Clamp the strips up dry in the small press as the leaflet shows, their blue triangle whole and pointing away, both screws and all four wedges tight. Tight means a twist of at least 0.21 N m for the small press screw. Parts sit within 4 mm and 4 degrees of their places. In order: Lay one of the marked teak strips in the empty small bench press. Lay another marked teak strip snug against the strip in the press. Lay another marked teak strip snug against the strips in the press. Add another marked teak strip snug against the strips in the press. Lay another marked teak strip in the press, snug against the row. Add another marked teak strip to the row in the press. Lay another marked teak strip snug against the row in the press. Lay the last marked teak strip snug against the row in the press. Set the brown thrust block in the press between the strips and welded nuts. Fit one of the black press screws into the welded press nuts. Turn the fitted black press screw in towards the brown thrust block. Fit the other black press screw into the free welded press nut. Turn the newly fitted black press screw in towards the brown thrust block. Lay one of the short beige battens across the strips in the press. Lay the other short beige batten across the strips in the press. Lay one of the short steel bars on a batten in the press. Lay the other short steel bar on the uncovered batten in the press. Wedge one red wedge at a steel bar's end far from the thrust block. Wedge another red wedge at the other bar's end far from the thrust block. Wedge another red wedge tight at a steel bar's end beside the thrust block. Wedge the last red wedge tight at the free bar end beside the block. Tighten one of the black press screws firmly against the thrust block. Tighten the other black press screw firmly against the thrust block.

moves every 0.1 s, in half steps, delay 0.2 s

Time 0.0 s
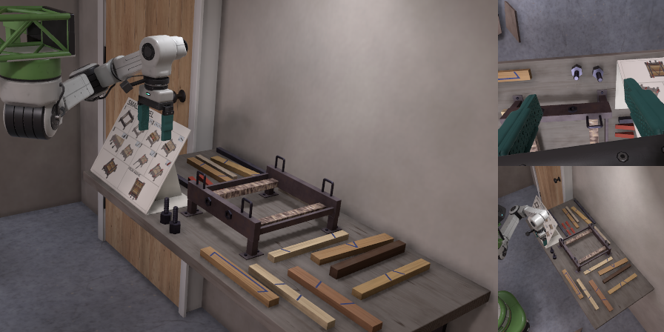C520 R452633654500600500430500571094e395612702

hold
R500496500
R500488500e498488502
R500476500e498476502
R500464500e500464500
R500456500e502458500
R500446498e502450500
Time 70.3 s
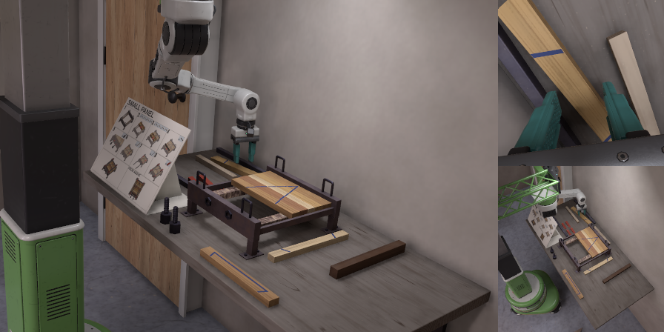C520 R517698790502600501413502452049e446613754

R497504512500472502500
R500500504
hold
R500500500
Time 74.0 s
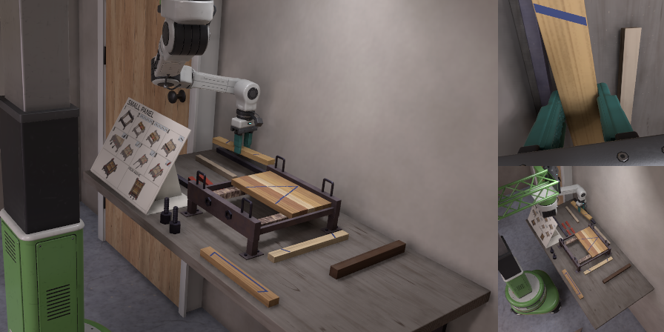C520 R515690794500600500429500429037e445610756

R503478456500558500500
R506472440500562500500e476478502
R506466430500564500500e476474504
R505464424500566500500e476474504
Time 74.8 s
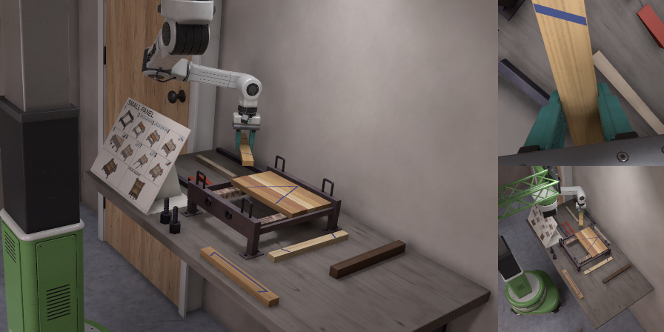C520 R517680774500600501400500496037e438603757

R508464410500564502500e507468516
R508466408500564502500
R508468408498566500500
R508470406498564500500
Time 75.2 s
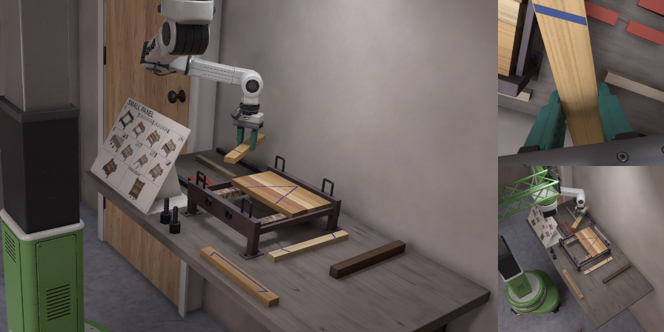C520 R518673755500600501409500541037e437598759

R506472406500564500500
R506474406500564500500e547480519
R508478408500564502500e559482522
R508480408500564502500e569488518
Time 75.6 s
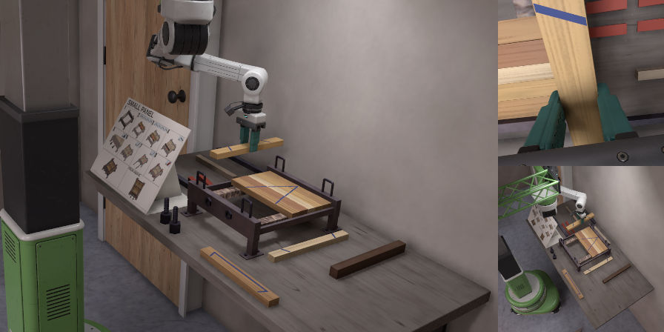C520 R520666733500600501443500582037e445592763

R508486408498566500500e573494513
R506490410498566500500e582496509
R508496412500564500500
R507502414500564500500
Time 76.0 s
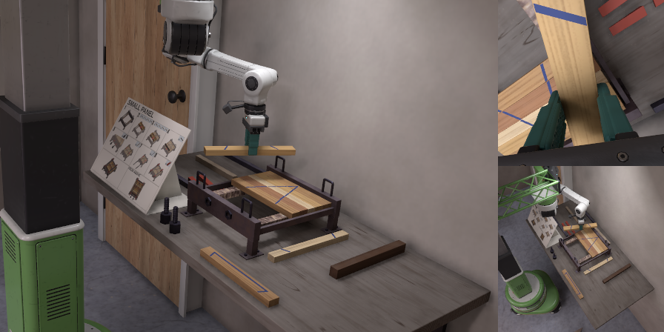C520 R522663714500600500487500599037e461591766

R505510416500564500500
R505520420500564500500
R507536426500564500500
R506550434498564500500
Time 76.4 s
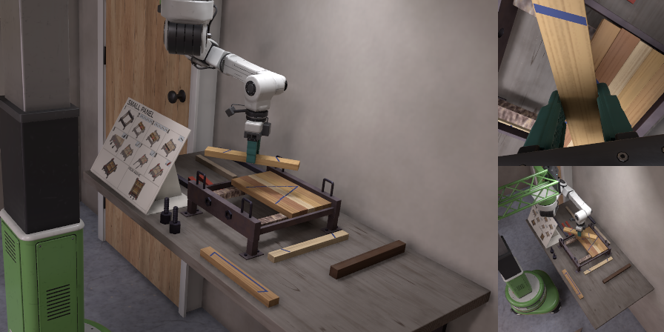C520 R523664699500600501528499596037e476592766

R503570448498558500500
R502584464500550500500e556528471
R501576482500534500500
R501558492500516500500
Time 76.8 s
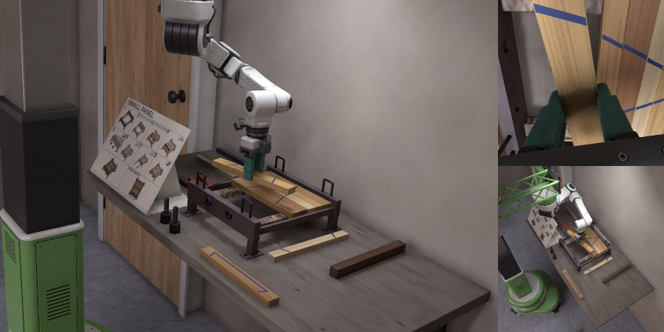C520 R524674685500600500567500574037e493598760

R498546498
R500538500500500500510
R500522500500500500505
hold
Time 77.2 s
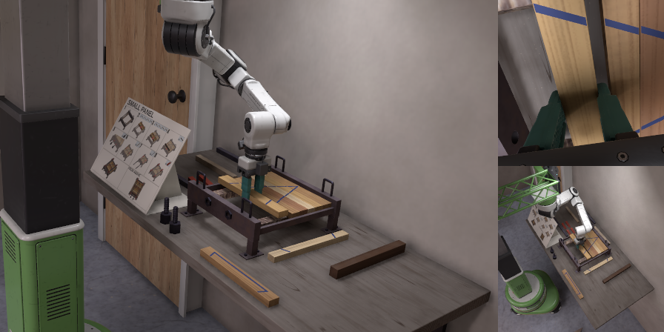C520 R524688683500600500578500562037e498603757

hold
hold
hold
R500498500502500498500
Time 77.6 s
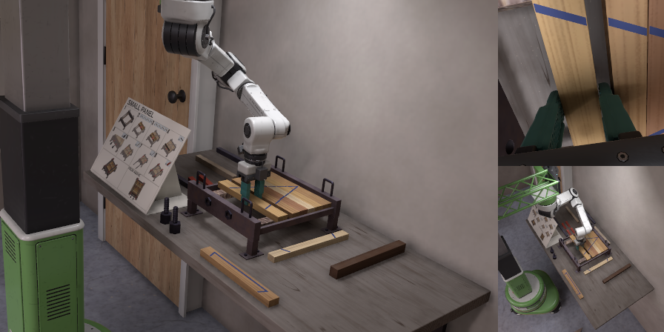C520 R524691683500600500578500562042e498605756

R498494500509500489500
R498488500517500477500
R498482498522500473500
R502482498522500473500
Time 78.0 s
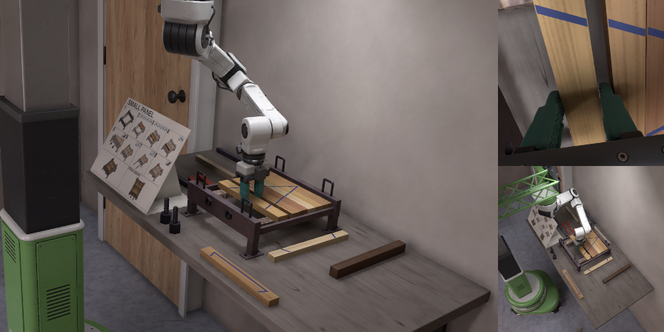C520 R524690683508599506578490562042e498606755

R510488505513500483500
R515496511
R519500515
R517500515502500500500
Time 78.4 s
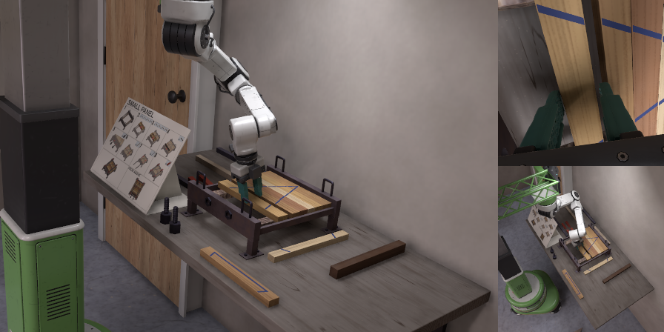C520 R525688684520597516575474560042e501608753

hold
R504500504
hold
hold
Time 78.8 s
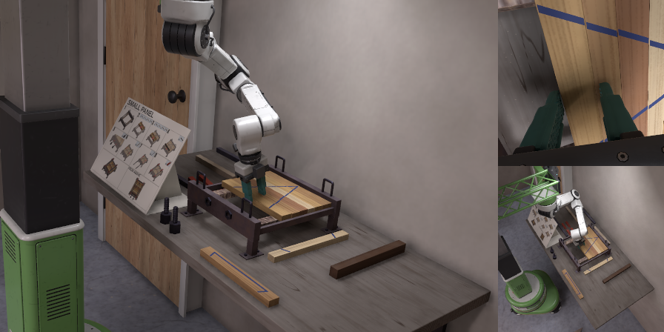C520 R527688685520597516576474560043e501607754

R500478500
R500456496
R511442483500506500500
R524440467502514504497e555480483
R543440449503526508500e586478465
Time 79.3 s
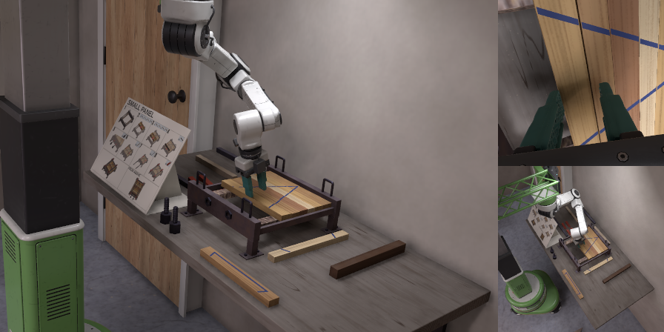C520 R528681684520597516576474559042e503604754

R558444432503536510500e601478450
R567460424503546512500e602476440
R569478424503554514500e596472436
R567498428503558514500
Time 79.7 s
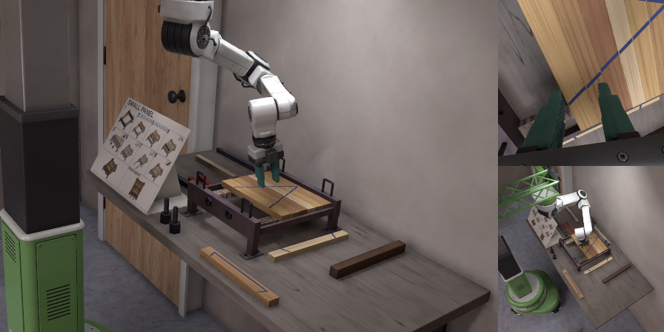C520 R537670673518597514588478542039e517601748

R562514434501558514500
R558528442501558514500
R555536449499558512500
R551544455499558512500
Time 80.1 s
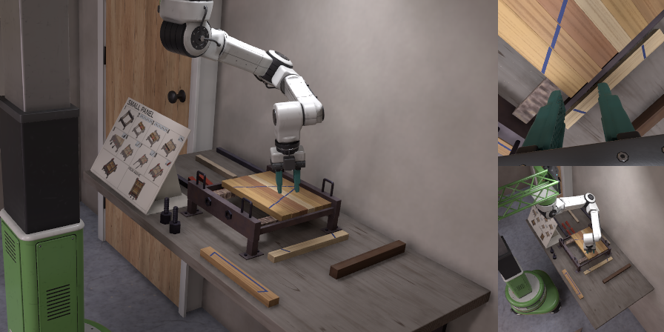C520 R552672657511599510599489497039e537596732

R547552461497558512500
R540560466497558510500
R536564474495558510500
R529570484496558508500e510516471
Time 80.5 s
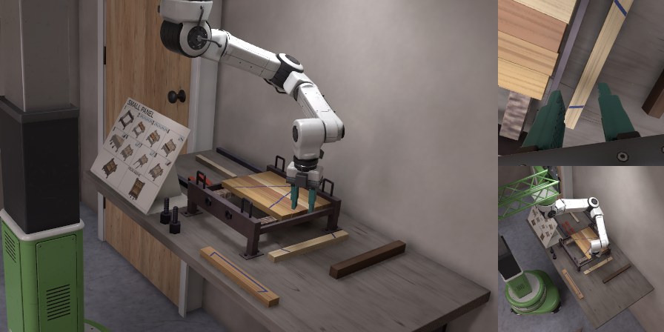C520 R562682649506600505590497457039e543597722

R520572495496556508500
R509562509496546506500
R501546516496534504500
R497524512498518502500
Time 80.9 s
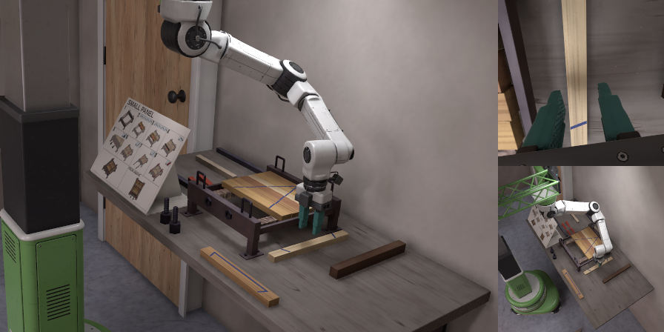C520 R567697647501600501568500426039e544601717

R498508504
hold
hold
hold
R508510506
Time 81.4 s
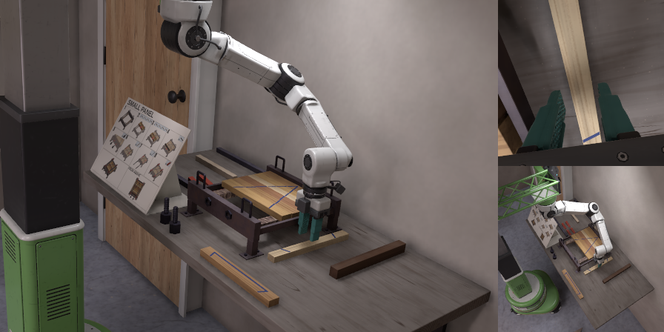C520 R567700649500600500561500421039e543603718

R515524513
R513532511
R508534504
R502532502
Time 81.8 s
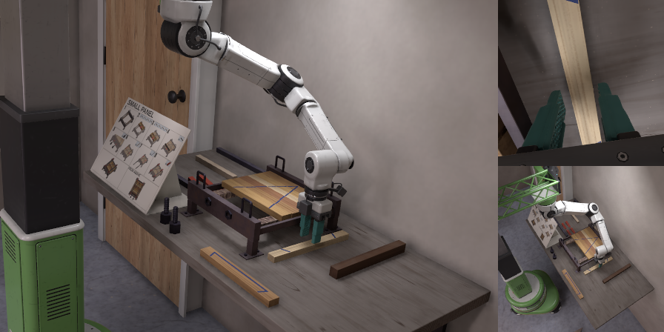C520 R569704651500600500562500421039e542605718

R500528502
R498516500
hold
R500500500
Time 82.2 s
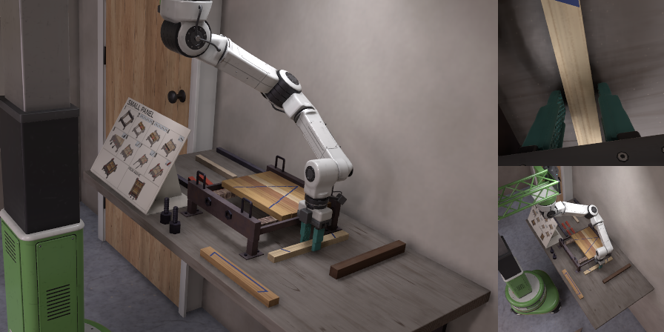C520 R569710651500600500562500421039e541608716

R500500500500500500461
hold
hold
hold
hold
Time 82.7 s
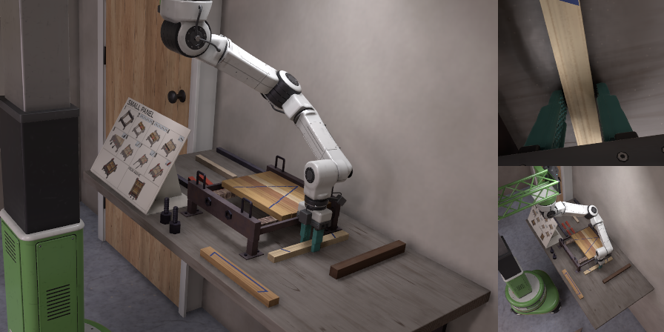C520 R569710651500600500562500421029e541608716

hold
R500496500
R500478500e508482504
R500454500
R500430500
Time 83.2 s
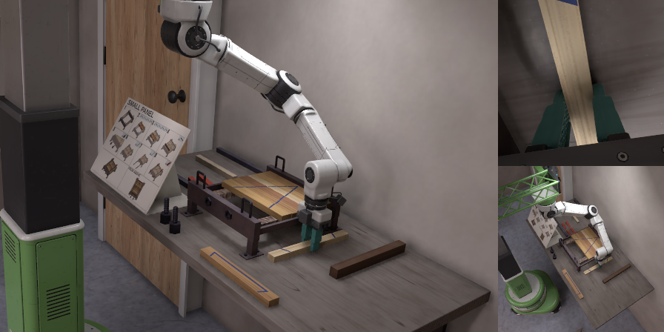C520 R569709651500600500562500421028e541608716

R500416500
R500426500
R500446500
R500472498e506480504
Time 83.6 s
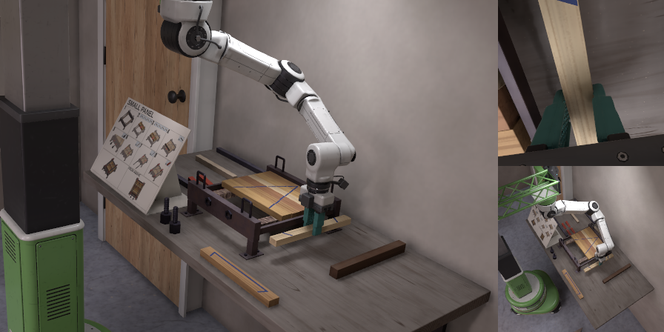C520 R569693651500600500562500421028e543599721

R500488498
R500498500
hold
hold
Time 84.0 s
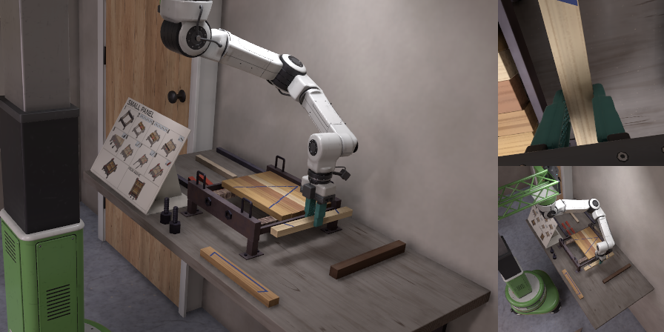C520 R569690651500600500562500421028e544596721

R493488486
R484472473
R465450476500492500500
R448438491500480500500
R439436506500462500500e490474531
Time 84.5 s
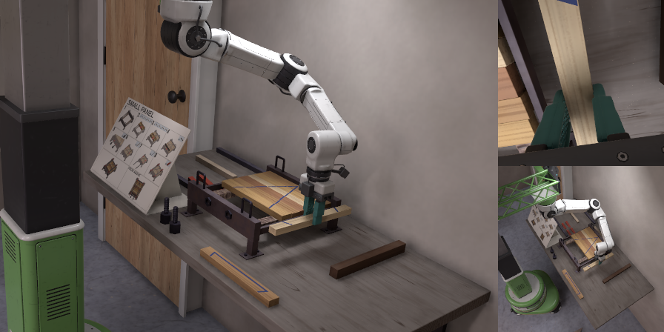C520 R566684647500600500563500422028e545594721

R439442516500446500500e482484537
R438452522500440502500e475492541
R440460526500438502500
R442468530500438500500
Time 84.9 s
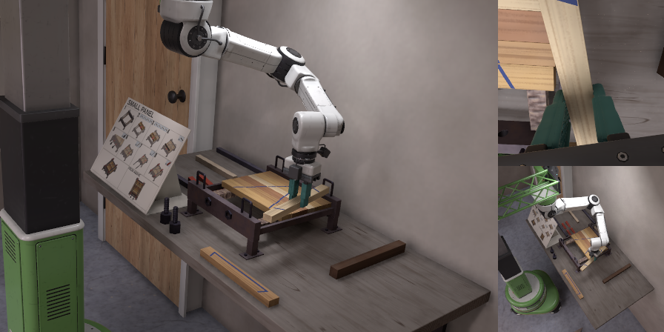C520 R555674649500600500583500444028e543591726

R444474533500438500500
R442482536500438500500
R441490538502438502500
R441500542502440502500
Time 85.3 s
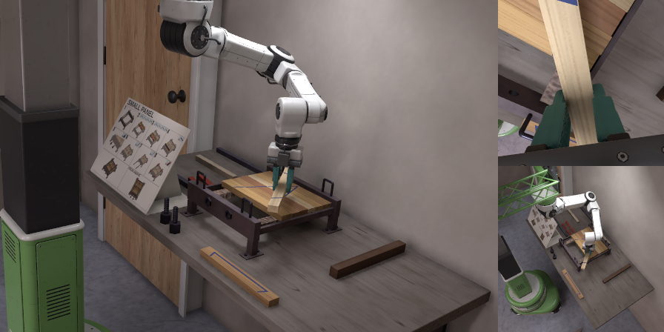C520 R543667656500600500599500485028e535592735

R441512544500440500500e435526546
R437528550500440500500e419532549
R436544556500440500500e405534550
R440560556500448500500
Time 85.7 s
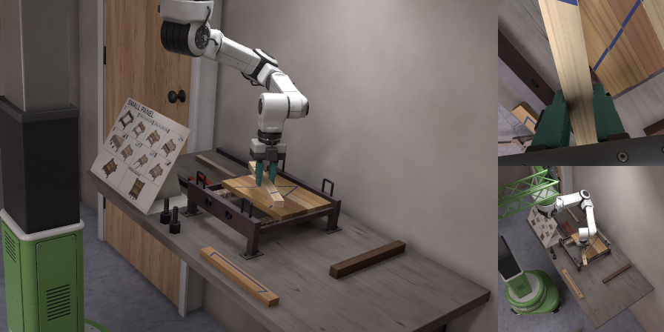C520 R530668665500600500596500529028e523598745

R451570551500460500500
R466566536500476502500
R483556521500488502500
R494546508500494500500
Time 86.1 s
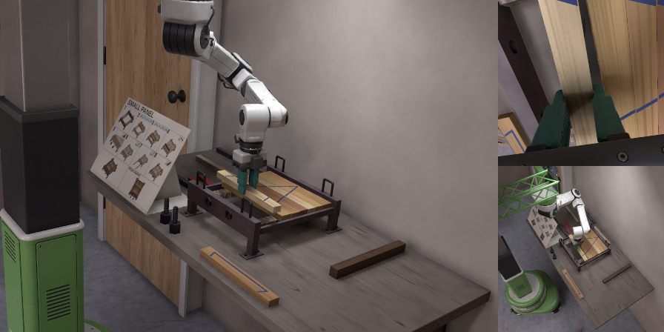C520 R518683676500600500580500560028e500606755

R498536502502498500510
R500520500502500500505
hold
hold
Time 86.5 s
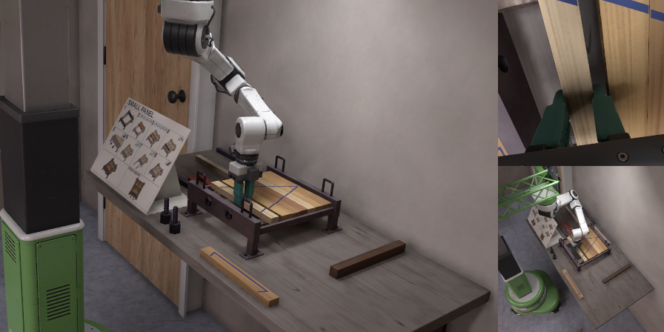C520 R517691678500600501578500562028e497608754

hold
hold
R500500500500500498500
R498496500507500490500
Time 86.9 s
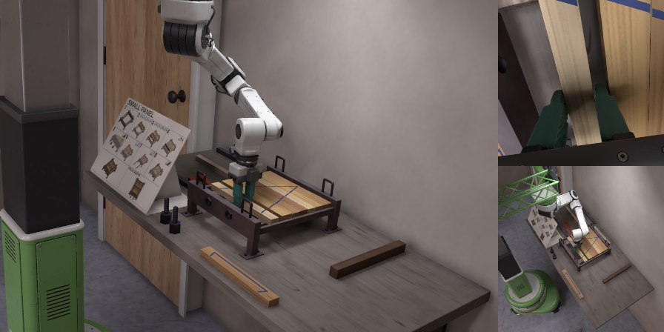C520 R518691677500600501578500562033e497609754

R498492500515500481500
R498488498520500475500
R500488498522500473500
R500488498520500475500
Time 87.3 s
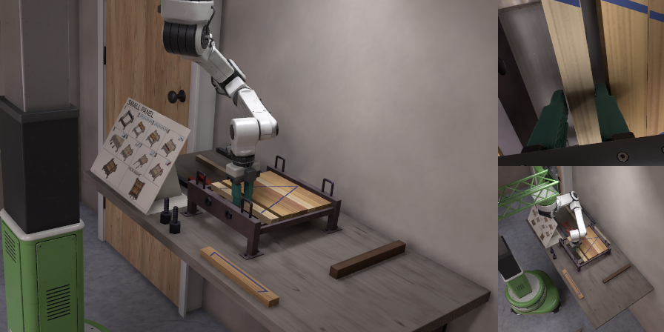C520 R517690678511599509577486562033e499611752

R502488500517500477500
R508492504511500487500
R513496511
R519498515
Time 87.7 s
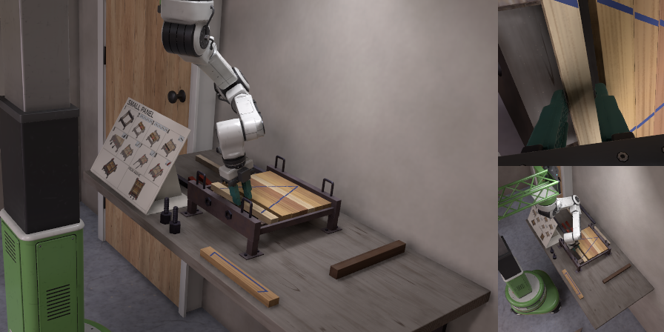C520 R518688678526594520574467559033e502616748

R517500515
R511500509
hold
hold
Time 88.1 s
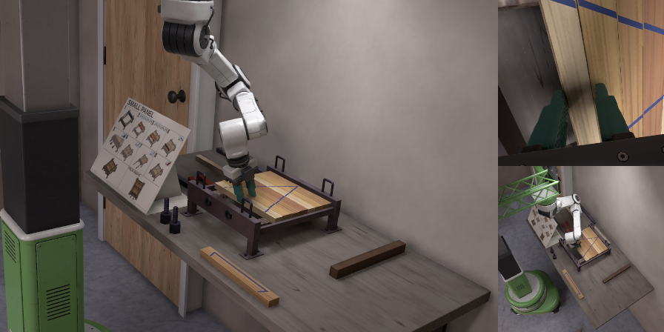C520 R521688680526594521574467559034e502614749

R500478500
R500454494502502498500
R509436481504512502500
R518430463506524506512
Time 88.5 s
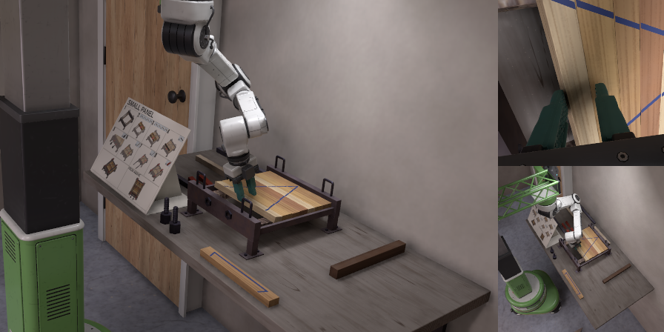C520 R521685680525594521574467559033e502613750

R528428444507540512500e607470451
R529434428509552515500e653436423
R525446419511558517500e666410402
R519460421511560517500e637414396
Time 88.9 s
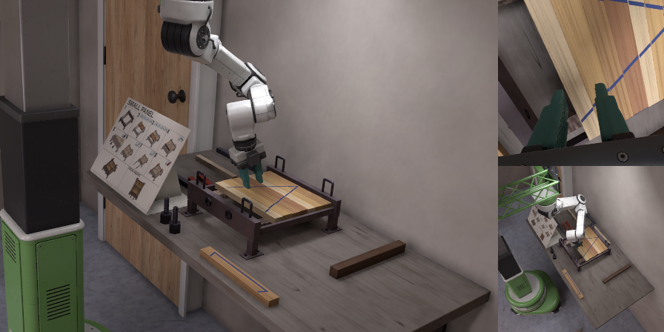C520 R525670671524595519587470540037e515610744

R515472423509560517500e596438406
R511484425507560516500e565462416
R509492428507560514500
R506496430507560514500
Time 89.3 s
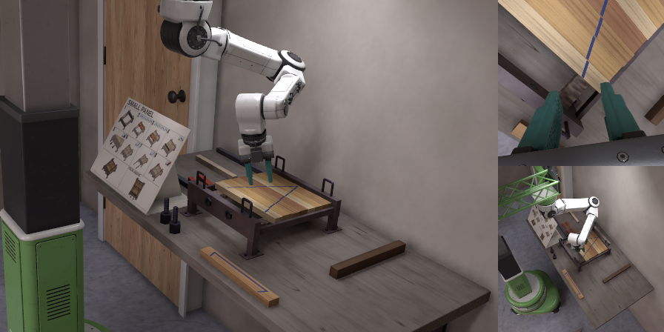C520 R529662653520597516598481492045e546592720

R502502432507560514500
R500506432505560514500
R498512434505560512500
R498514436505562512500
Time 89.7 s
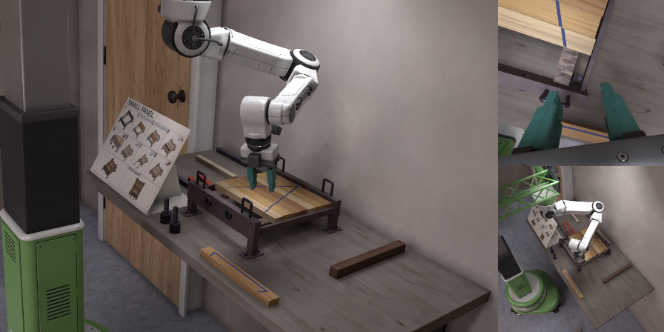C520 R530662640517598514589491455045e553589708

R496518440505562512500e512506443
R494520441503562512500
R492524443503562512500
R490528443501562512500
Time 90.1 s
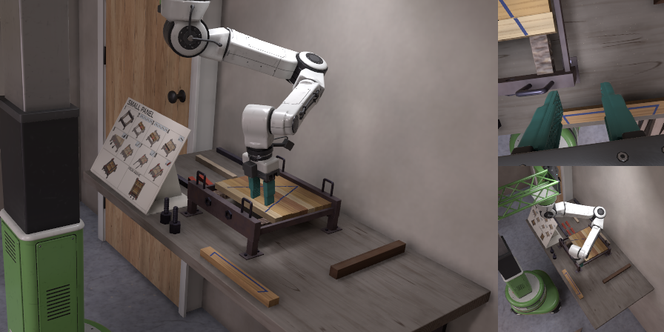C520 R529666625513599511557502418045e557589691

R487532447501560510500
R487534449501560510500
R485536453501562510500e501502448
R483538457499562510500
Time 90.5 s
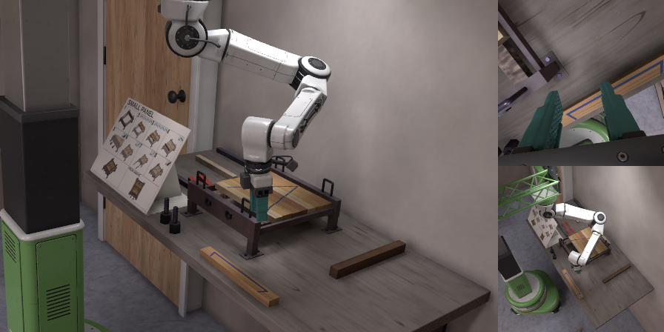C520 R527673614509599508516506401045e558590680

R480540461498562508500
R478546467498562508500
R474550474498562508500
R471554482498562508500
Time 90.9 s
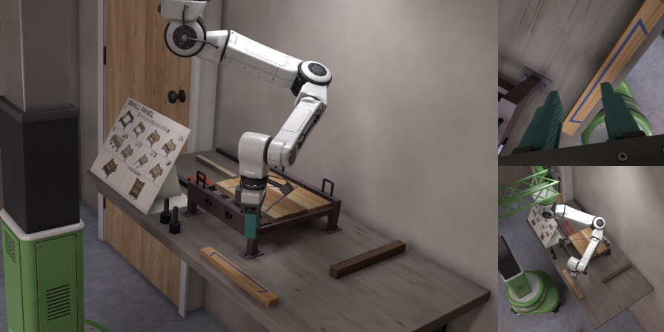C520 R523682606505600504471505405045e557592670

R466560494498562506500e492518471
R464562506498560506500e491518477
R465554516498548504500e493518492
R473540522498532504500e494516502
